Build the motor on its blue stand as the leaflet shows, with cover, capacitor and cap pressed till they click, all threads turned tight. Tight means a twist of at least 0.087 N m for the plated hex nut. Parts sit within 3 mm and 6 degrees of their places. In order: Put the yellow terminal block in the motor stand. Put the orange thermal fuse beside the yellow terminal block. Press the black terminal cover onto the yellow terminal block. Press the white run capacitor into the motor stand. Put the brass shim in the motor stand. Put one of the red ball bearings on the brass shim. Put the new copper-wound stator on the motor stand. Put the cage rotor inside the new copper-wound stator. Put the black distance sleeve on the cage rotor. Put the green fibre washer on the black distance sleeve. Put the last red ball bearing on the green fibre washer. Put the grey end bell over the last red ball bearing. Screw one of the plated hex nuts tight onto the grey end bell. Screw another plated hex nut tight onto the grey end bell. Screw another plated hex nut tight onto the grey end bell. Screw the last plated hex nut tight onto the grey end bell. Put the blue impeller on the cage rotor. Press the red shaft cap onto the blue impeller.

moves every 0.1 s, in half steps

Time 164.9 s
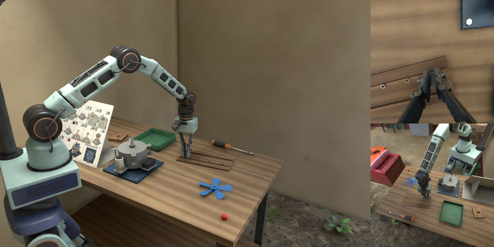C523 R497674572501600501407501537009e440552528

hold
hold
R497478498500498500500
R488454496500490500500
R463434491500468500500
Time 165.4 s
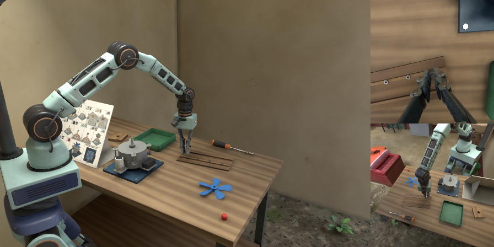C523 R496669572501600501406501534009e439549526

R435424481499446502500
R417422475499432502500
R411430474499424502500
R408438474499420502500
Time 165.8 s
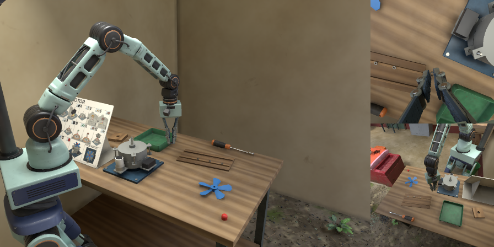C523 R477651567501600501402501479009e428532516

R406442473499420502500
R405446472499420502500
R408452471499420502500
R408458471499420502500
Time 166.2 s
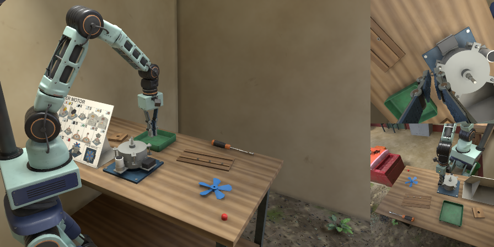C523 R459641561501600501427502432009e415518505

R406462473499422502500
R406468473498422503500
R406476473498420503500
R408486474499420502500
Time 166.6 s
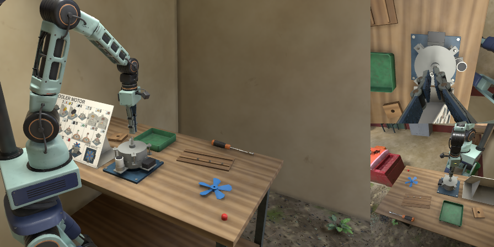C523 R436633555501600501486501401009e400511496

R408500474499422502500
R414530476499430502500
R429556479500440503500
R458562487500462503500
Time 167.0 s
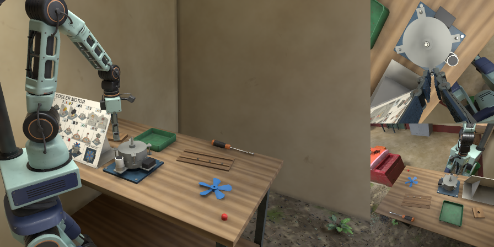C523 R419641550501600501534501406009e391508493

R482554494499484502500
R497530500
hold
R500500500
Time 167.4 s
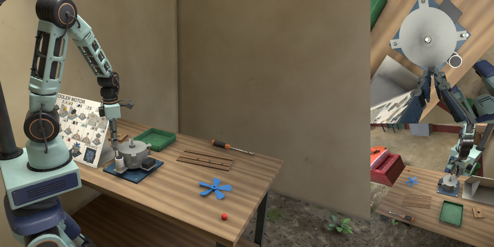C523 R418647550500600500538500407009e397510496

hold
hold
R500504500
R500506500
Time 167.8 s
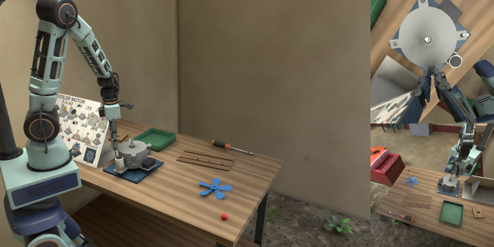C523 R418648550500600500537500407009e398510496

R500508500
R500510500
R498512499502500501500
R498512499
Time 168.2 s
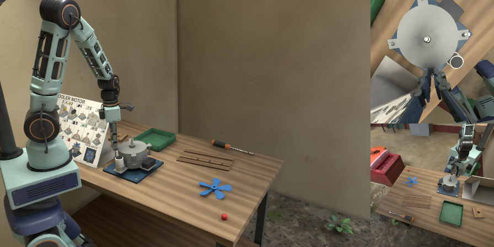C523 R417650549500600501537501407009e399511497

R500508500
R500500500
hold
hold
hold
